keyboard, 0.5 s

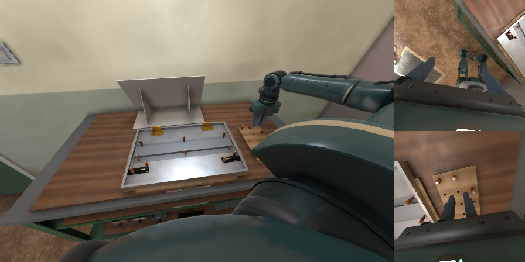R 287 392 484, -1 100 0, 99 1 15, 21. L -385 115 -4, 0 100 0, 78 0 63, 110. Base. Head -39 42. Camera 487, 0 67 74, 100 0 0

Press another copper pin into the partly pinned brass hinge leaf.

R> d32 f32 w1
